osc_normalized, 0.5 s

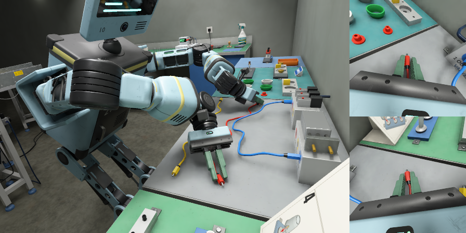R 609 -272 15, 41 -70 -58, -86 -52 1, 14. L 672 257 17, 59 57 -57, 70 -71 1, 17. Base. Camera 708 -688 374, -40 82 -41, 91 39 -11

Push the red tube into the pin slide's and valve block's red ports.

[0.005, 0.006, 0.088, 0.000, -0.002, 0.013, 0.98, 0.001, -0.006, 0.068, 0.000, 0.000, -0.004, 0.99, 0.000, 0.000, 0.000]
